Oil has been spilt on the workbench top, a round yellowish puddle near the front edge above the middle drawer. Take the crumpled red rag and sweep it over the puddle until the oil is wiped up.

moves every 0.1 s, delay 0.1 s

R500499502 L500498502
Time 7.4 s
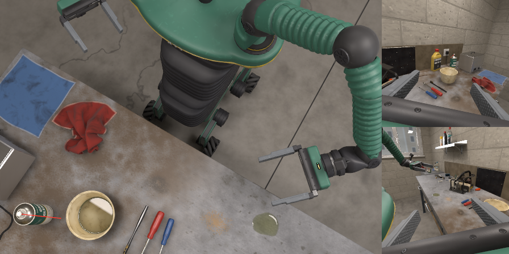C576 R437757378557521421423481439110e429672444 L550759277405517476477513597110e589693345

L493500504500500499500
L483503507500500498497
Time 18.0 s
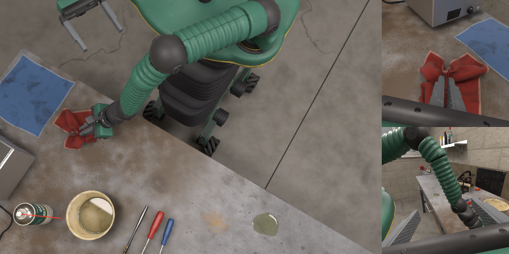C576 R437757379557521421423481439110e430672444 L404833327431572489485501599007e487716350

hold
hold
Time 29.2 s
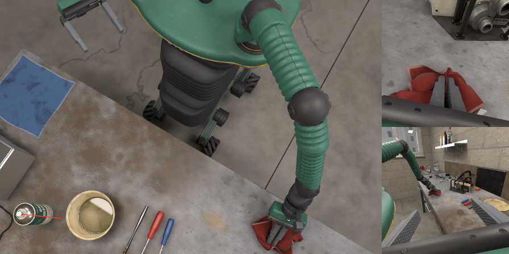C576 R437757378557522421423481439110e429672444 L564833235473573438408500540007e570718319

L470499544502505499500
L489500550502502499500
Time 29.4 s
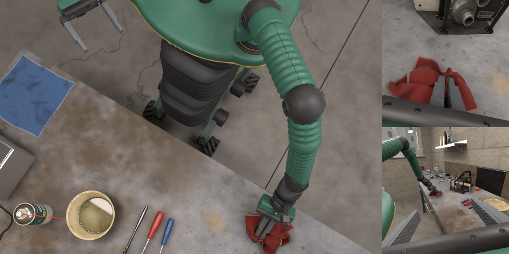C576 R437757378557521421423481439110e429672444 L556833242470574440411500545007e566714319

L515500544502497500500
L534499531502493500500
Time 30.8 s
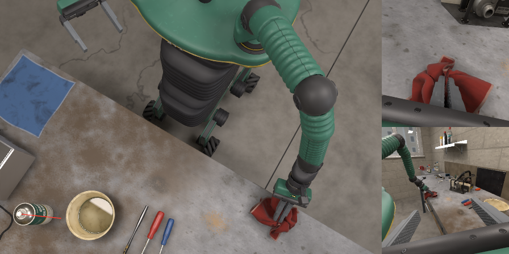C576 R437757378557521421423481439110e429672444 L574833251478575438405500532007e572710322

L526499465498497501500
L525499465498497501500
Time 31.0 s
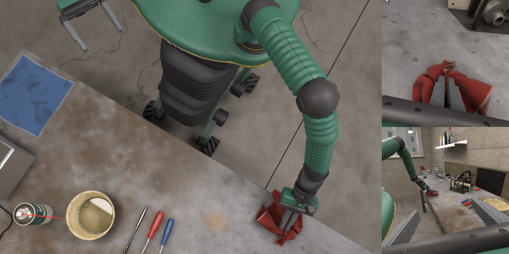C576 R437757378557521421423481439110e429672444 L579833244480574436405500530007e574713322

L511499469498499500500
L493499474498501500500
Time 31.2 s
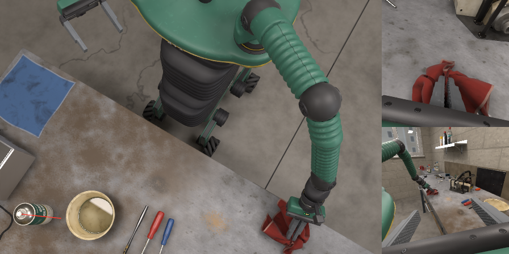C576 R437757378557521421423481439110e429672444 L584833237480573435404499529007e577718321

L473499489499504500500
L460499505500506499500
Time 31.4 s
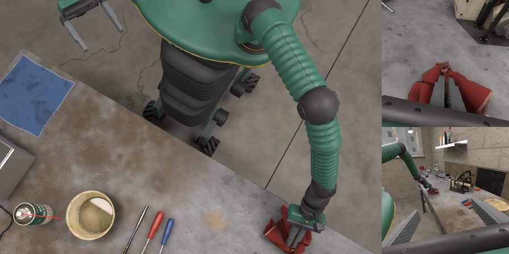C576 R437757378557521421423481439110e429672444 L582833232479573435405499530007e576721320

L455499516501507499500e482488498
L456499521501507500500e482487499
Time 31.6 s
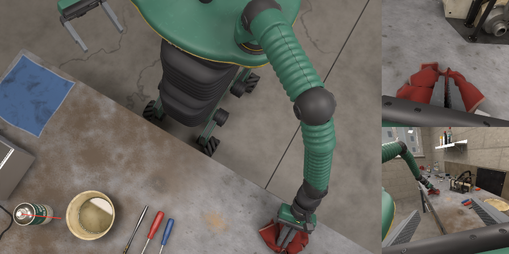C576 R437757378557521421423481439110e429672444 L573833233476573436406500535007e574720319

L458499525501507500500e483487500
L460500527502508499500
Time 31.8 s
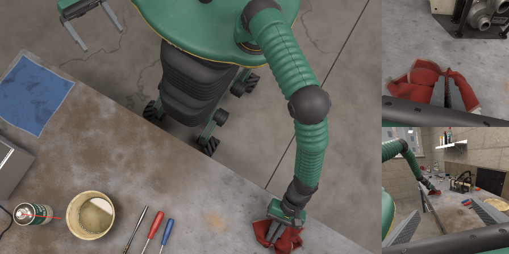C576 R437757378557521421423481439110e430672444 L564833238473573438408500539007e570717319

L463500530502507499500
L468500533502506500500
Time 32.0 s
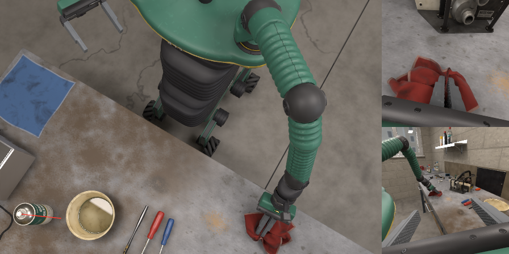C576 R437757378557521421423481439110e430672444 L556833243471574440410501544007e566714319

L485500533502503500500
L505500528502499500500
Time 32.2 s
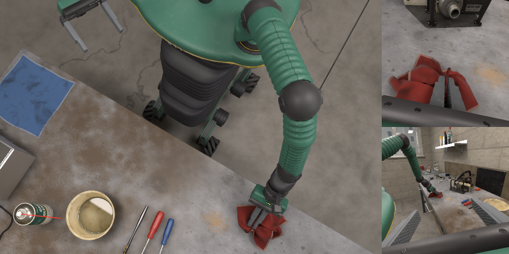C576 R437757378557521421423481439110e430672444 L550833250469575442412500547007e563711320

L525500514501495500500
L539500499500493500500
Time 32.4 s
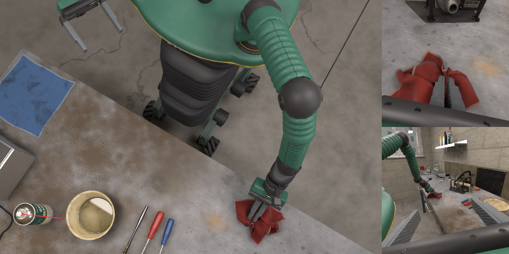C576 R437757378557521421423481439110e430672444 L553833254470576442411500546007e563709321

L543500487500492500500
L543500482500492501500
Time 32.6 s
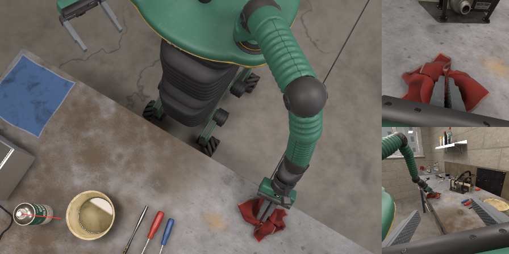C576 R437757379557521421423481439110e430672444 L562833253474575440409500540007e566709321

L541499479499493501500
L539499476498493500500
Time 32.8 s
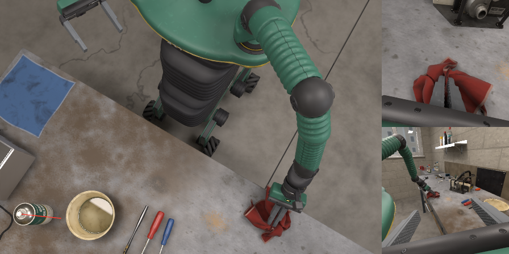C576 R437757378557521421423481439110e430672444 L570833249476575438406499535007e570711322

L536499472498494500500
L531499470498495500500
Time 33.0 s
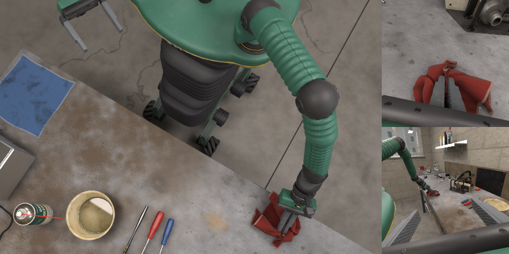C576 R437757378557521421423481439110e430672444 L578833243479574436405499531007e574714322

L514499471498498500500
L493499475498502500500
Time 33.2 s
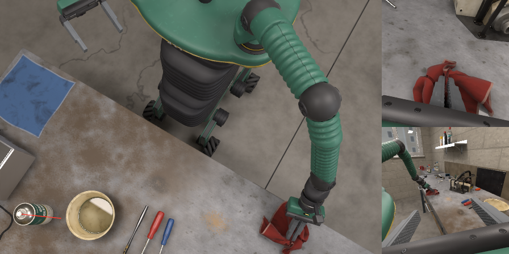C576 R437757378557521421423481439110e430672444 L584833237480573435404499529007e577718321

L473499489499505499500
L461499504500506499500
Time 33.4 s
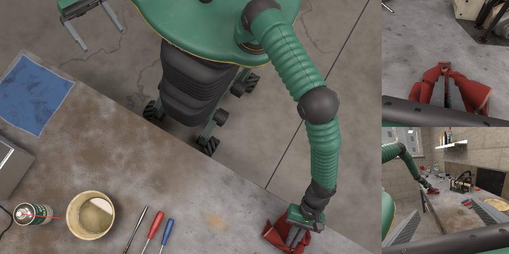C576 R437757378557521421423481439110e430672444 L581833232478573435405500531007e576721320

L455499515501507500500
L456499521502507500500e482487498
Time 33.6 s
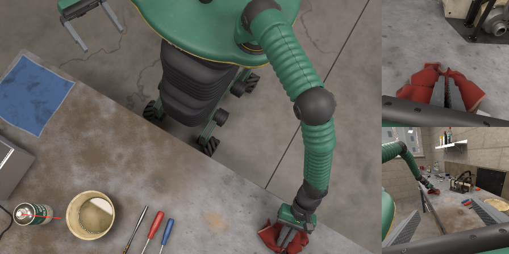C576 R437757378557521421423481439110e430672444 L573833233476573436406500535007e574720319

L456500523502507499500
L457500524501508499500
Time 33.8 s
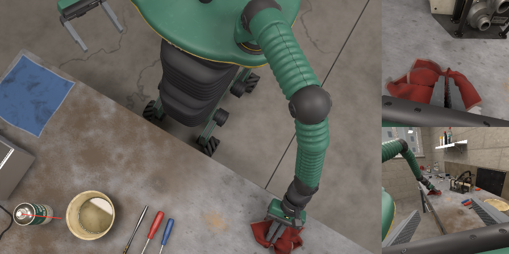C576 R437757378557521421423481439110e430672444 L564833238473574438408500540007e570717319

L457499524501508500500
L457499524502508500500
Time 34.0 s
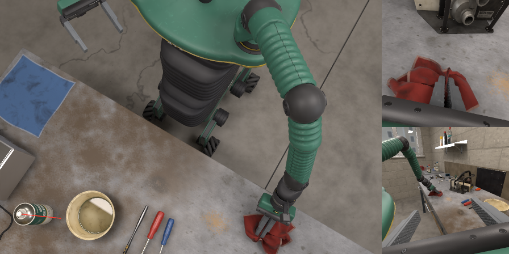C576 R437757378557521421423481439110e429672444 L556833242470574440411501545007e566714319

L457500524502509500500
L457500524501509500500
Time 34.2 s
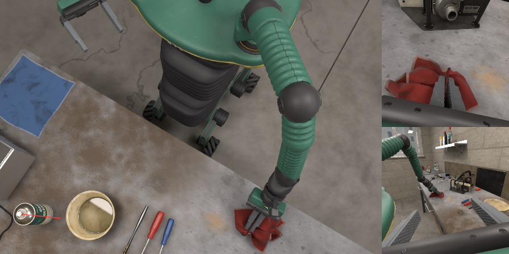C576 R437757378557521421423481439110e429672444 L547833247467575443413500550007e563712319

L457499525501509500500
L458499524501509499500
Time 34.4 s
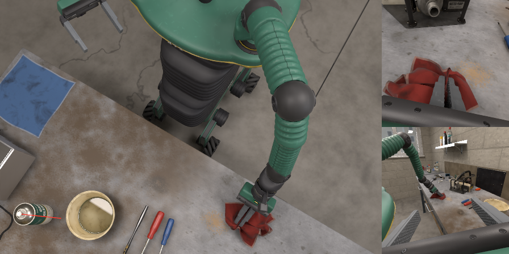C576 R437757378557521421423481439110e429672444 L538833251464575445416500555007e559710319

L464500521501509499500
L473500516501507500500
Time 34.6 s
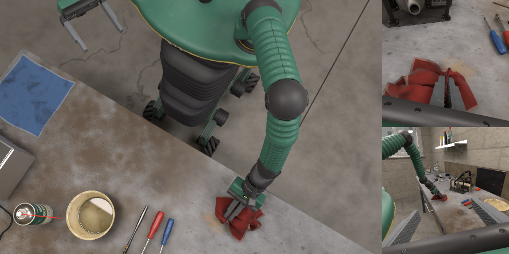C576 R437757378557521421423481439110e429672444 L530833256461576448420501560007e554708320

L485499510
L494500505
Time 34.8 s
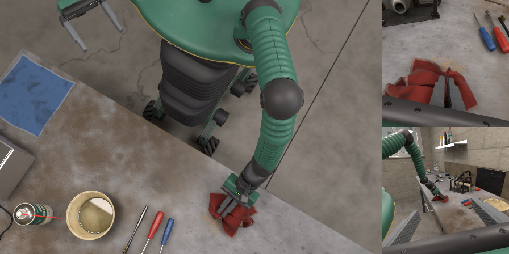C576 R437757378557521421423481439110e429672444 L525833258459576449423501563007e552708320

hold
L499499502
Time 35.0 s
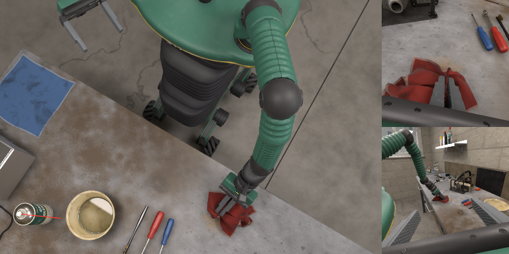C576 R437757378557521421423481439110e429672444 L525833259459576450423500563007e551707320

L499499502501501500540
L499498502500501500540
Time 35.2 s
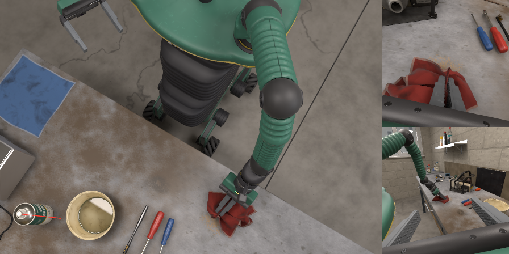C576 R437757378557521421423481439110e429672444 L524833259459576450423500564008e551707320

L500496501500500500540
L500495501500500500536
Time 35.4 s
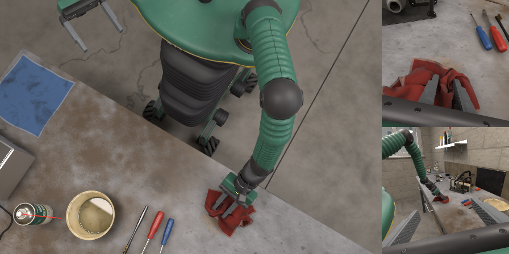C576 R437757378557521421423481439110e429672444 L524833259459576450423500564037e551707320

L501494501
L501493501
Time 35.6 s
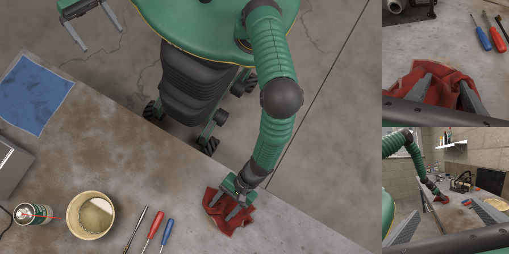C576 R437757378557521421423481439110e429672444 L524832259459576450423500564065e551707320

L500491501
L500485501
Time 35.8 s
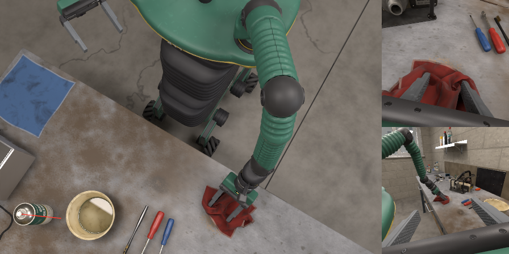C576 R437757378557521421423481439110e429672444 L524831259459576450423500564066e552706321

L500476501
L501465502
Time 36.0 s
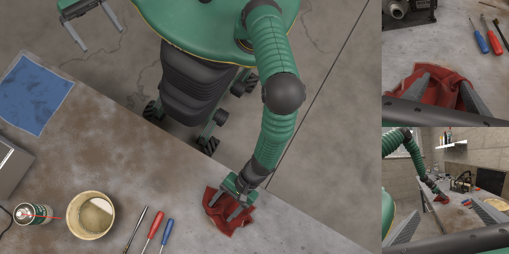C576 R437757378557521421423481439110e429672444 L524827259459576450423500564066e552704322

L502456504
L505452508
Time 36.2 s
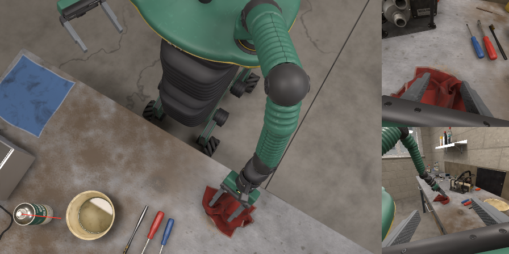C576 R437757378557521421423481439110e429672444 L525819259459576450423500564066e553698325

L507453511
L509459511
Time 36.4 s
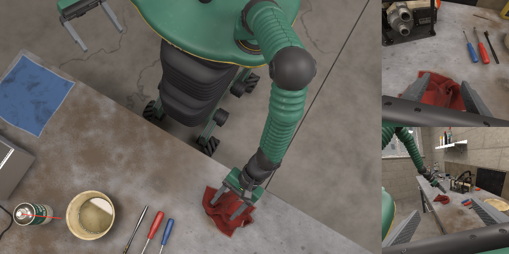C576 R437757378557521421423481439110e429672444 L526809261459576450423500564066e554690331

L508467510
L505481507
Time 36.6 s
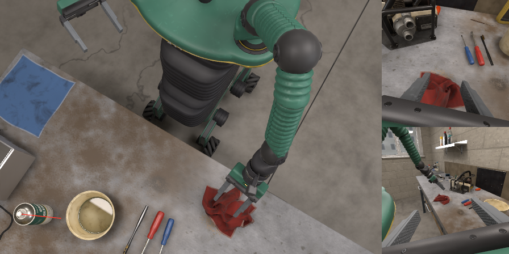C576 R437757378557521421423481439110e429672444 L528801263459576450423501564066e555684338

L501493503
hold
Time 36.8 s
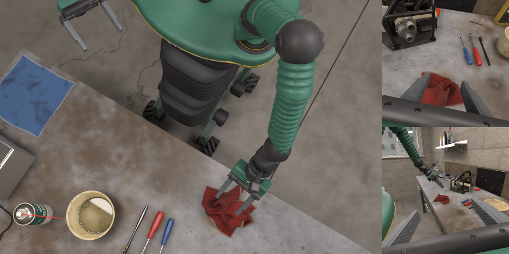C576 R437757379557521421423481439110e429672444 L528798264459576450423500564066e556681341

hold
hold
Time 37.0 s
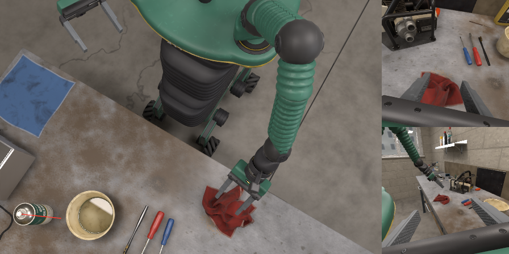C576 R437757378557521421423481439110e429672444 L528798264459576450423500564066e556681341

hold
L500498502
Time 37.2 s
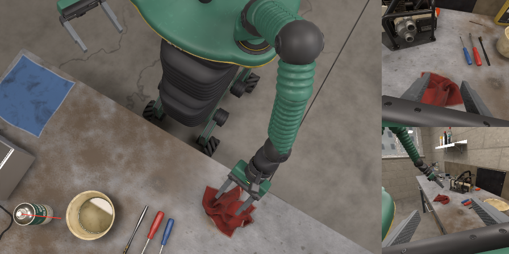C576 R437757378557521421423481439110e429672444 L528798264459576450423500564066e556681341

hold
hold
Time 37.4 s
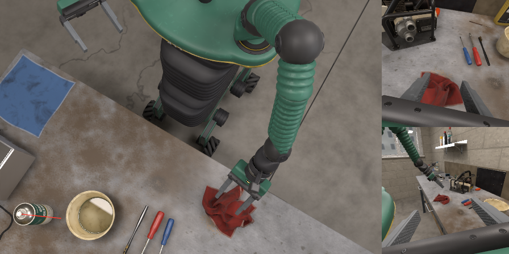C576 R437757378557521421423481439110e429672444 L528798264459576450423500564066e556681341

L500498501
hold
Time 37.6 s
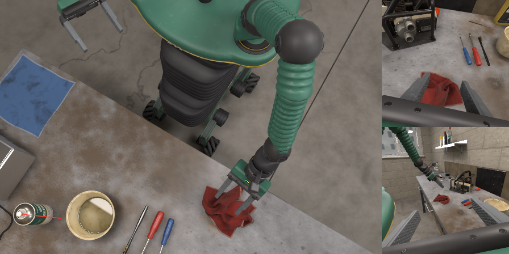C576 R437757378557521421423481439110e429672444 L528798264459576450423500564066e556681342

hold
hold
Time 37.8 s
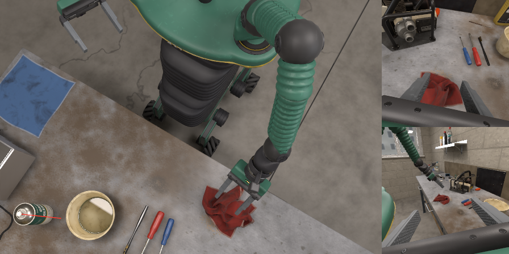C576 R437757378557521421423481439110e429672444 L528798264459576450423500564066e556681342

hold
hold
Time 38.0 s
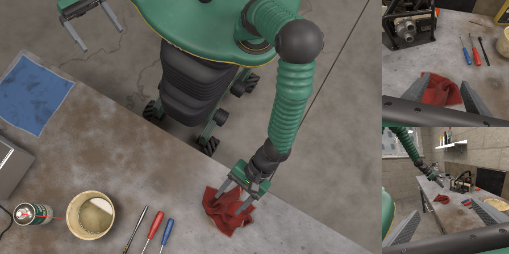C576 R437757378557521421423481439110e429672444 L528798264459576450423500564066e556681342

hold
hold
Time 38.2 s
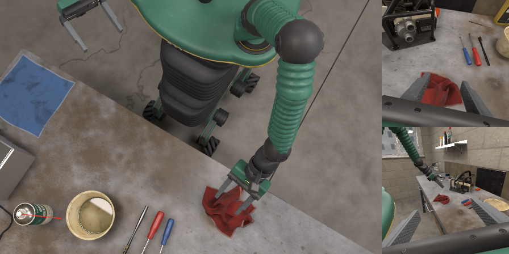C576 R437757378557521421423481439110e429672444 L528798264459576450423500564066e556681342

hold
hold
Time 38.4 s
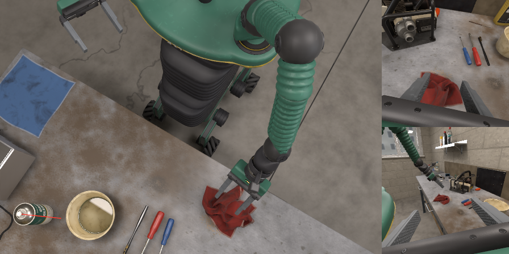C576 R437757378557521421423481439110e429672444 L528798264459576450423500564066e556681342

hold
hold
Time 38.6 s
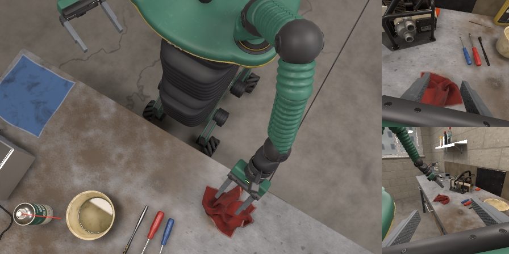C576 R437757378557521421423481439110e429672444 L528798264459576450423500564066e556681342

hold
hold
